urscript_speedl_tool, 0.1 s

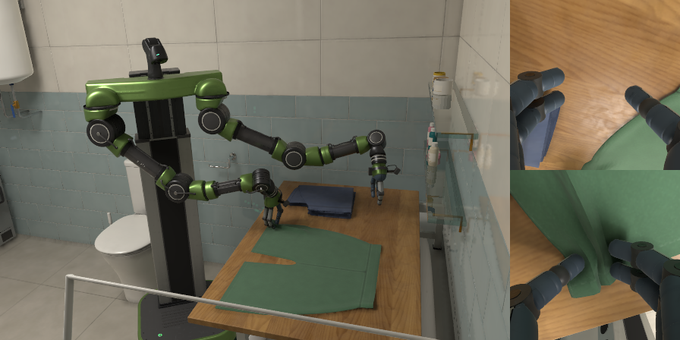R 37 891 1693, 1 100 0, -63 1 -78, 22, tips 0 -18 146, 12 21 146, -12 21 146. L 468 781 1665, 0 100 0, -6 0 -100, 55, tips 0 37 146, 12 -35 147, -12 -35 147. Base. Camera 909, -2 35 93, 100 5 0

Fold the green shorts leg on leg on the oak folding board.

speedl(in_tool([0.000, 0.017, 0.000, 0.00, 0.00, 0.00]), a=5) # right
rq_move(230) # right
set_thumb([0.000, 0.016, 0.000]) # right
set_index([0.000, -0.011, 0.000]) # right
set_middle([0.000, -0.011, 0.005]) # right
speedl(in_tool([0.000, 0.000, 0.000, 0.00, 0.00, 0.00]), a=5) # left
rq_move(143) # left
set_thumb([0.000, 0.000, 0.000]) # left
set_index([0.000, 0.000, 0.000]) # left
set_middle([0.000, 0.000, 0.000]) # left
set_base([0.000, 0.000, 0.00])
